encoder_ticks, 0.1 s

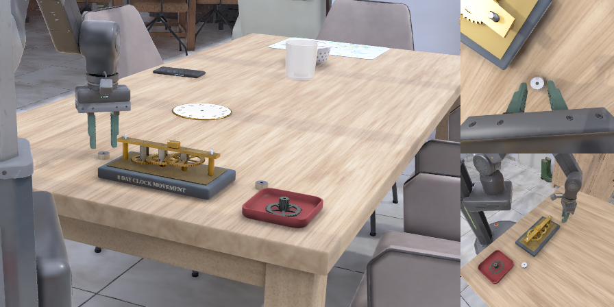R joints 24 51 86 0 43 -25, 503 -262 798, 1 0 -100, -3 100 0, 34. Torso joints 426. Base. Camera -1093 -39 1301, 90 -29 -31, -29 -95 4
2316,2627,3027,2051,2537,1760,34,426,0,0,2048

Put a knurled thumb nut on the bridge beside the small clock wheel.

2316,2649,3024,2051,2517,1761,34,426,0,0,2048
